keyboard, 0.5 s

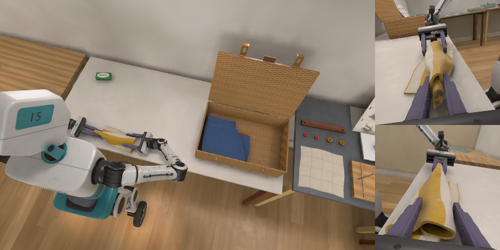R -357 1388 566, -93 27 23, 24 0 97, 63. L -533 1390 606, 93 28 -23, -24 0 -97, 23. Base. Camera 1412, 3 90 44, 100 -3 0

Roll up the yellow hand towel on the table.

R> f1 w1 x6 L> x2
